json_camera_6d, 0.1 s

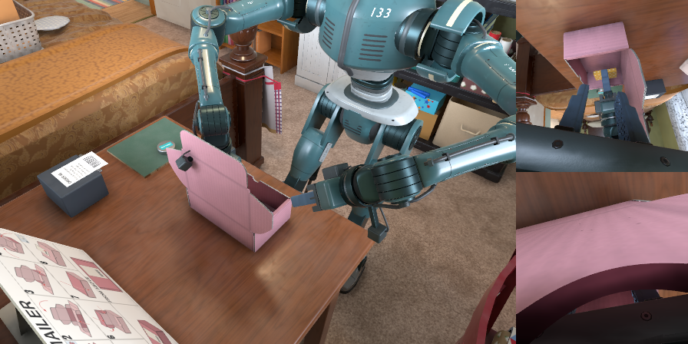R -93 41 937, 0 72 70, -76 -45 46, 51. L 92 52 729, -54 20 82, -81 16 -57, 33. Base. Camera 724, 0 -73 -68
{"right": {"position": [-0.093, 0.041, 0.937], "rotation": [-0.645, 0.534, -0.547, -0.764, -0.450, 0.462], "gripper": 0.051}, "left": {"position": [0.092, 0.052, 0.729], "rotation": [0.242, 0.967, -0.078, -0.806, 0.155, -0.571], "gripper": 0.033}, "base": [0.000, 0.000, 0.000]}

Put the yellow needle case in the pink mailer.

{"right": {"position": [-0.093, 0.060, 0.954], "rotation": [-0.645, 0.525, -0.555, -0.764, -0.450, 0.462], "gripper": 0.048}, "left": {"position": [0.092, 0.051, 0.729], "rotation": [0.241, 0.967, -0.078, -0.806, 0.154, -0.572], "gripper": 0.033}, "base": [0.000, 0.000, 0.000]}
